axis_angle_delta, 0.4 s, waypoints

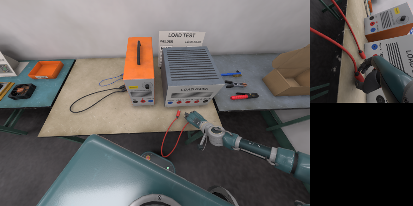R 450 -91 17, 58 -2 -82, 17 98 10, 28, tips 15 25 124, 23 68 125, 7 69 125, -10 40 66, -22 39 59. Base. Head 24 60. Camera 113 23 671, 46 21 -87, 41 -91 0

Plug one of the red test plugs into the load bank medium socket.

position: -0.1 -0.1 -0.2; rotation: -0.91 0.41 0.03 0.7; gripper: 2.0; thumb: 0.0 0.4 0.0; index: 0.0 -0.5 0.0; middle: 0.0 -0.5 0.0; ring: 0.0 0.0 0.0; little: 0.0 0.0 0.0
base: 0.0 0.0 0.0
